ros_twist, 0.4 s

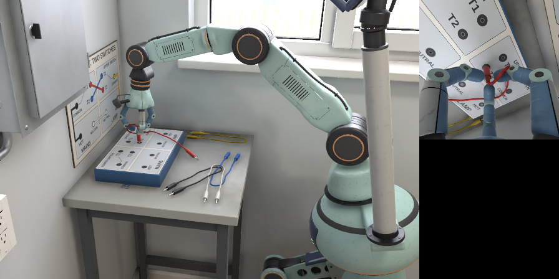R 612 -82 882, 10 3 -99, 48 -87 2, 18, tips 0 -17 133, 14 8 133, -15 9 133. Base. Camera 167 1156 1465, 15 -89 -43, -99 -17 1

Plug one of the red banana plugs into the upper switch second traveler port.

twist: {linear: {x: 0.001, y: 0.000, z: 0.000}, angular: {x: 0.00, y: 0.00, z: 0.00}}
gripper: {position: 0.005}
thumb: {thumb_x: 0.000, thumb_y: 0.012, thumb_z: 0.000}
index: {index_x: -0.014, index_y: -0.008, index_z: 0.000}
middle: {middle_x: 0.015, middle_y: -0.009, middle_z: 0.000}
cmd_vel: {linear: {x: 0.000, y: 0.000}, angular: {z: 0.000}}
